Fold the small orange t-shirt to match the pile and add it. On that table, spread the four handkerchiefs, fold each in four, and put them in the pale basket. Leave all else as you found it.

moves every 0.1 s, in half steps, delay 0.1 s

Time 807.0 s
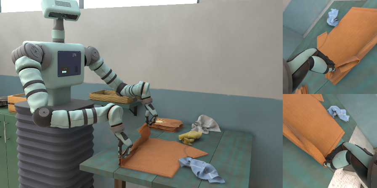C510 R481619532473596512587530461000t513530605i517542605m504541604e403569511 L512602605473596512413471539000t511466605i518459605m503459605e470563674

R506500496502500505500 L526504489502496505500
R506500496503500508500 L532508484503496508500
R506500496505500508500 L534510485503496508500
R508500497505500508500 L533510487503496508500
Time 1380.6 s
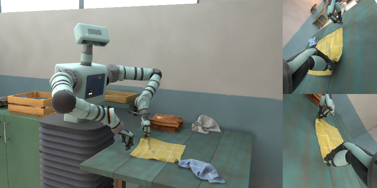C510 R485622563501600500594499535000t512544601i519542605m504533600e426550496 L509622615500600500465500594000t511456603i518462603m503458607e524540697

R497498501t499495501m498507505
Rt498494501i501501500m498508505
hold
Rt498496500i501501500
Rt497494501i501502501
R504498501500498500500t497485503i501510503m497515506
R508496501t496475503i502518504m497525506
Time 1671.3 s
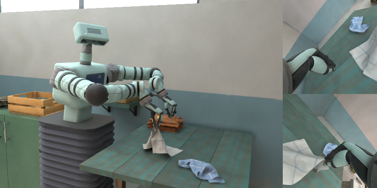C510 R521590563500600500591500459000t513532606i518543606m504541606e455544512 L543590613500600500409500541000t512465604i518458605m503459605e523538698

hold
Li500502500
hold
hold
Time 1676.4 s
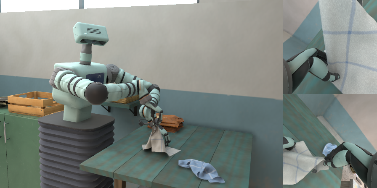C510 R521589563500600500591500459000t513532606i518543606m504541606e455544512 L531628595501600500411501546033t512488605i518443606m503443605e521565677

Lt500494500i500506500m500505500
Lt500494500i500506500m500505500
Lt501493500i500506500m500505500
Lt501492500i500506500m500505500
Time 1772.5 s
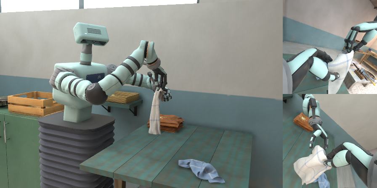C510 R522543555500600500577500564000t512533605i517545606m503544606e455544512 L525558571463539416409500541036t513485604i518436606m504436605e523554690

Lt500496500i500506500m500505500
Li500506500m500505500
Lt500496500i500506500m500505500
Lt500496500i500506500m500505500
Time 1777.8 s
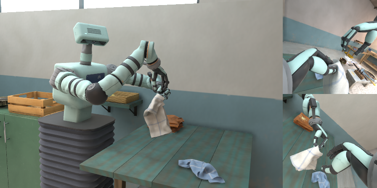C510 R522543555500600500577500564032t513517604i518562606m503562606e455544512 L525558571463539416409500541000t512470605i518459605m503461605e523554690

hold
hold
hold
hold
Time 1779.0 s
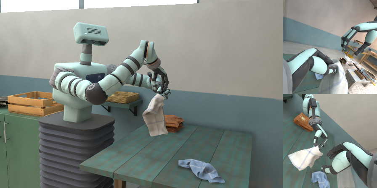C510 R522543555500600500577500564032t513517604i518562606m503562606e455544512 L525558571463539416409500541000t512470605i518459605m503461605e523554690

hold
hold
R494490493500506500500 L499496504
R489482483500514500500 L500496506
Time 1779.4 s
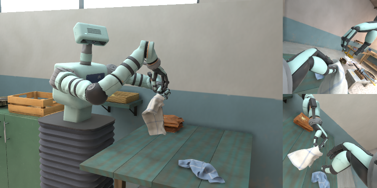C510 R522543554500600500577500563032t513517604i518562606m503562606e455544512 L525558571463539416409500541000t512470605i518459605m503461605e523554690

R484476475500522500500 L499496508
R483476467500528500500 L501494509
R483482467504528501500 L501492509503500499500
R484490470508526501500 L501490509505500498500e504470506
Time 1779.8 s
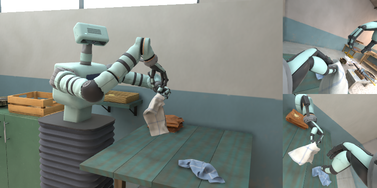C510 R520539548500600501588500548032t513517604i518561606m503562606e449540507 L526557573463540416409500541000t512470605i518459605m503461605e523553692

R487500472514526501500 L501488509510500495500e506460502
R487508472519524501500 L501486509516500493500
R487514472521522502500 L502486507516500493500
R487518472521522502500e473534487 L502482507516500493500
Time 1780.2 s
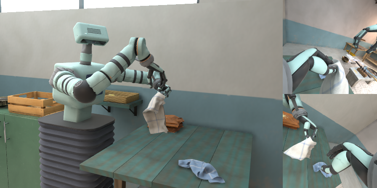C510 R517540542500599513595496530032t513517604i518561606m503562606e442543502 L526556575464548420409500541000t512470605i518459605m503461605e524544693

R489520474522522500500 L501480509516500493500
R490524477522522500500 L500478511516500493500
R491526479521522502500 L501480509516502493500
R492528482519522501500 L501480509516500493500
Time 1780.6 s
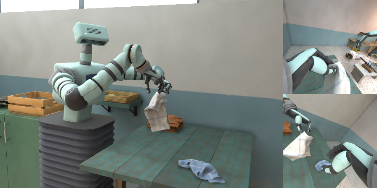C510 R515545536503596529599493512032t513517604i518561606m503562606e435551500 L527552577467559426409500541000t512470605i518459605m503461605e524535692

R493528484521522502500 L501480509516500491500
R494528489521520502500 L501480509516500493500
R496530494523518501500 L500480511516500493500
R499530497526514499500 L500480511516500491500
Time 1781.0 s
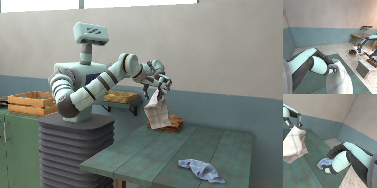C510 R514552533508590544600493495032t513517604i518561606m503562606e428558499 L528549579471569434409500541000t512470605i518459605m503461605e524527691

R497530501526510499500e485550511 L501482509518500492500
R499534504529508498500 L501482509517500494500
R500536506529508498500 L501482509518500492500
R499538508529508498500 L503482510516500491500
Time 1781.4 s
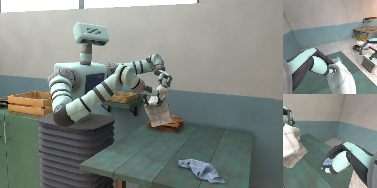C510 R514560534513578561599495486032t513517604i518561606m503562606e424570502 L529546581475579444409500541000t512470605i518459605m503461605e523520689

R500540511531506497500 L500482511516500491500
R501540515531506497500 L500482511518500492500
R502542518529508498500 L501482509518500492500
R503544520527508498500 L501484509516500493500
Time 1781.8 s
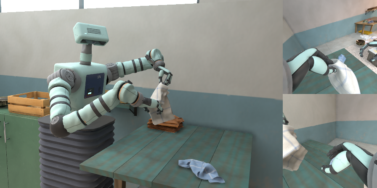C510 R515569537518561577598497479032t513517604i518561606m503562606e420582507 L530543583480587455409500541000t512470605i518459605m503461605e522513686

R504536519522506498500e494548536 L501486509513500494500
R503522514517504500500 L501490509510500495500
R501510509 L500494506
hold
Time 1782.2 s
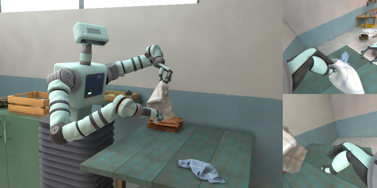C510 R516576540522549585597500475032t513517604i518561606m503562606e418589513 L530541584483592463409500541000t512470605i518459605m503461605e521510685

R499498504
hold
R497496501501500498500
hold
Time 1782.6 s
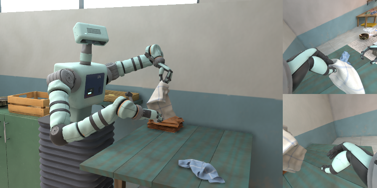C510 R516576540522549585597500475032t513517604i518561606m503562606e418589513 L530541584484592463409500541000t512470605i518459605m503461605e521510685

hold
hold
hold
hold
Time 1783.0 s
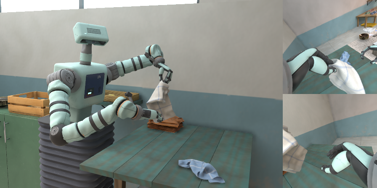C510 R516576540522548585597500475032t513517604i518561606m503562606e418589513 L530541584484592463409500541000t512470605i518459605m503461605e521510685

hold
hold
hold
hold
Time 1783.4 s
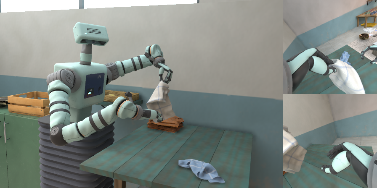C510 R516576540522548585597500475032t513517604i518561606m503562606e418589513 L530541584484592463409500541000t512470605i518459605m503461605e521510685

hold
hold
hold
hold
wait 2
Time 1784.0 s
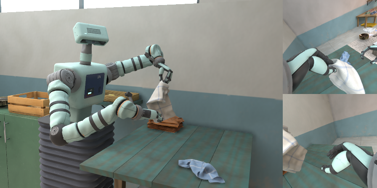C510 R516576540522548585597500475032t513517604i518561606m503562606e418589513 L530541584484592463409500541000t512470605i518459605m503461605e521510685

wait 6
R499498504t500501500i500497500m500498500 L499496504501508498500
Ri500498500m500499500 L499496504501514498500
R498496506t500506499i500496499m500498499 L498496506501522498500
R497496507t500502500i500497500m500497500 L495498507503530499500
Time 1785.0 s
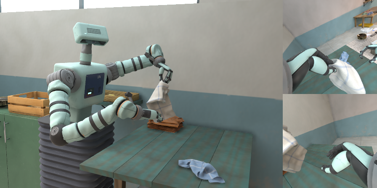C510 R516576541522548585597500475029t513518604i518559606m503560605e418590513 L530541585482592465412501548000t512470605i518459605m503461605e522512686

R497496507i500498500m500499500 L495498507501532498500
R495496507t500504499i500496499m500498499 L496498505501532498500
R495494507t500499500i500499500m500499500 L496496505503532497500
R496494505t500503500i500498500m500498500 L496496505503530499500
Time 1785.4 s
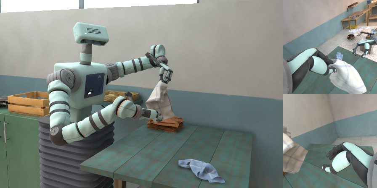C510 R516576542522548585597500475022t513522604i518555605m503558605e418590513 L529541586475593472427501568000t512470605i518459605m503461605e523516687

R496496505t500506499i500496499m500498500 L495498507501530498500
R497496507t500499500i500501500m500500501 L495496507501532498500
R497494507t500498501m500501501 L495498507503532499500t501487496
R497494507i500504501m500501500 L496498505501532496500
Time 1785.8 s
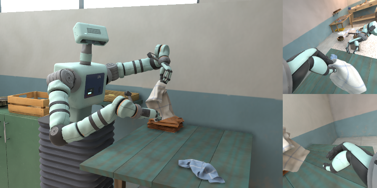C510 R515575543522548585597500475019t513523604i518554605m503557605e417590513 L529541587471594480445501584000t512470605i518459605m503461605e524520687

R497494507 L496498505501532496500
R496494505 L495498507503532499500
R496494505 L495496507501532498500
R497494507 L494496504500530496500
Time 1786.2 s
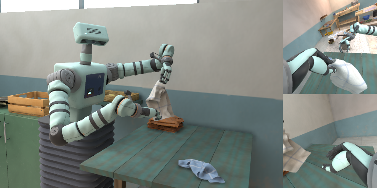C510 R515575544522548585597500475023t513521605i518557606m503557605e417590513 L528541588469594489468500595000t512470605i518459605m503461605e525523684

R497492507 L493496506500530496500
R497490507 L493498506501532498500
R497490507 L494498504501532498500
R497490507 L496498505500530496500
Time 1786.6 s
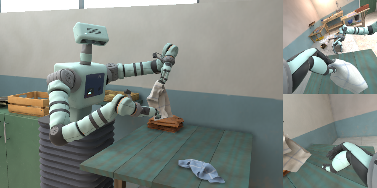C510 R515574545522548585597500475023t513521605i518557606m503557605e418589513 L527541589470595497492501600000t512470605i518459605m503461605e526526680

R497490507 L495498507500530496500
R497490507 L493496506500532496500
R497490507 L493496506499532497500
R497488507 L493498506501532498500
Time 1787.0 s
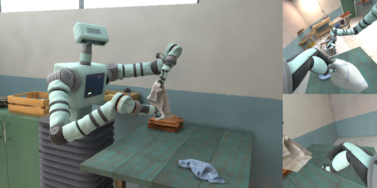C510 R514572546522548585597500475023t513521605i518557606m503557605e418589512 L526541591473596503516501599000t512470605i518459605m503461605e526527676

R497488507 L493498506501532496500
R497488507 L496496505500530496500
R497490507 L496496505500524496500
R498492506 L496498505501516498500
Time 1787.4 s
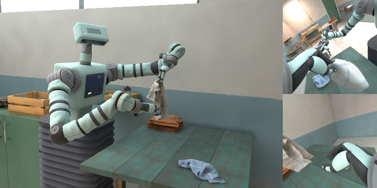C510 R514570548522548585597500475023t513521605i518557606m503557605e418588512 L526541591476597509539501592000t512470605i518459605m503461605e526527671

L497498503501508498500
R499496504
L497498503500500500500
hold
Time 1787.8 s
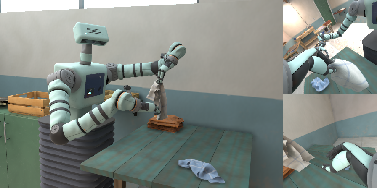C510 R514570548522548585597500475023t513521605i518557606m503557605e418588512 L526541592478597511544500590000t512470605i518459605m503461605e526527670

hold
L499496502
hold
R499496504
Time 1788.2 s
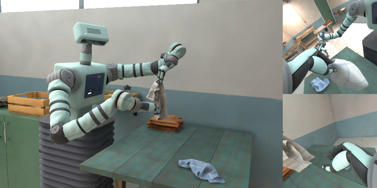C510 R514570548522548585597500475023t513521605i518557606m503557605e418588512 L526541592478597511544500590000t512470605i518459605m503461605e526526670

hold
hold
R499498502
hold
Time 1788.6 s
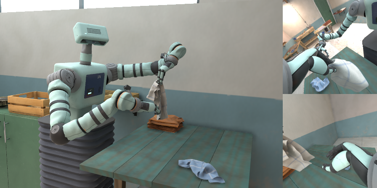C510 R514570548522548585597500475023t513521605i518557606m503557605e419588512 L526541592478597511544500590000t512470605i518459605m503461605e526526670

hold
hold
hold
hold
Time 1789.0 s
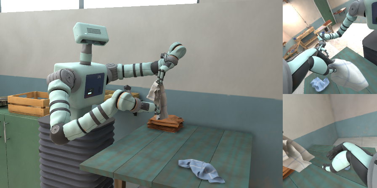C510 R514570548522548585597500475023t513521605i518557606m503557605e419588512 L526541592478597511544500590000t512470605i518459605m503461605e526526670

hold
hold
hold
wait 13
R512496509500496500500
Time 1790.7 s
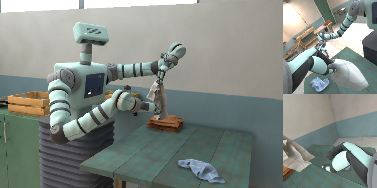C510 R514570548522548585597500475023t513521605i518557606m503557605e419588512 L526541592478597511544500590000t512470605i518459605m503461605e526526670

R528496517500492500500t500499500i500501500
R544498526500486500500
R552500533500482500500e569490522
R553498534498482499500e569488527
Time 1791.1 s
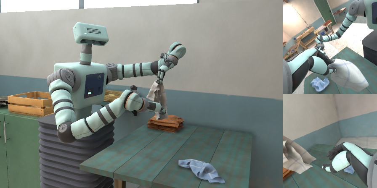C510 R523570553513548587599500486024t513521605i518558606m503557605e430586515 L526541592478597511544500590000t512470605i518459605m503461605e526526670

R550498532498484499500e565484525
R541500533500484500500e559484525
R535500531500482500500
R529500531498482499500
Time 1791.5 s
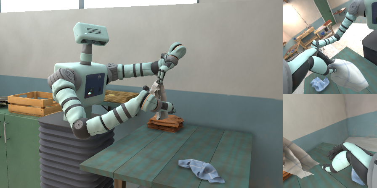C510 R533571560500548588600500500024t513521605i518558606m503557605e443582520 L526541592478597511544500590000t512470605i518459605m503461605e526526670

R523500530498486499500
R516502530500492500500
R510504530
R507506526
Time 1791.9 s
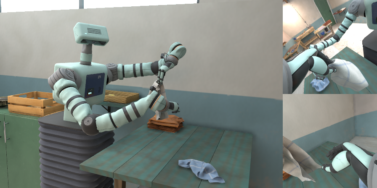C510 R537572567493548587600500507024t513521605i518558606m503557605e449580524 L526541592478597511544500590000t512470605i518459605m503461605e526526670

R504506527
R502508529
R498510527
R494512526
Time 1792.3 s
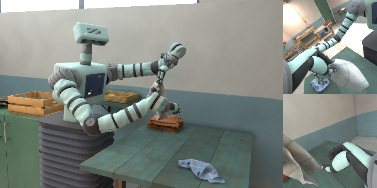C510 R538574573494548587600500507024t513521605i518558606m503557605e450582527 L526541592478597511544500590000t512470605i518459605m503461605e526526670

R492512525
R488514525500498500500
R482514525
R481510521
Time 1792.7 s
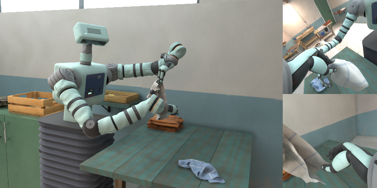C510 R536578578493548587600500508024t513521605i518558606m503557605e448586529 L526541592478597511544500590000t512470605i518459605m503461605e526526670

R486508514
R491504507
hold
hold
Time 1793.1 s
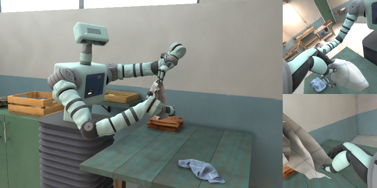C510 R534580580493548587600500508024t513521605i518558606m503557605e446587529 L526541592478597511544500590000t512470605i518459605m503461605e526526670

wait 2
R499498502t500506500i500494500m500495500
R501498503
Rt500506500i500494500m500495500
Rt500505500i500494500m500495500
Rt500505500i500494500m500495500
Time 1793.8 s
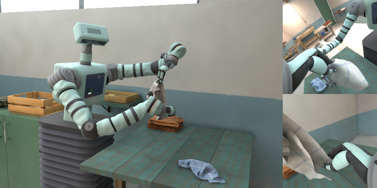C510 R535580580493548587600500508012t513527605i518552606m503552605e447587529 L526541592478597511544500590000t512470605i518459605m503461605e526526670

Rt500505500i500493500m500495500
Rt500505500i500493500m500495500
Rt500505500i500493499m500495500
Rt500506500i500493498m500495500
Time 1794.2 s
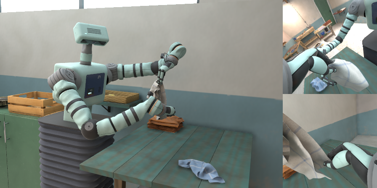C510 R535580580493548587600500508000t513532605i518544606m503546605e447587529 L526541592478597511544500590000t512470605i518459605m503461605e526526670

Rt500507499m500494499
Rt500505499m500494499
Rt501508498i499495498m500498499
Rt501513496i499492497m501497498
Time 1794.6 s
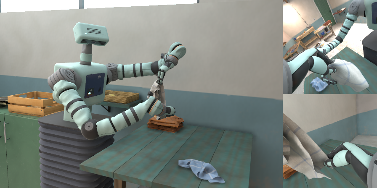C510 R535580580493548587600500508000t512532606i519543606m503542606e447587529 L526541592478597511544500590000t512470605i518459605m503461605e526526670

Rt501515496i499491497
hold
Rm500496498
Rm500495498
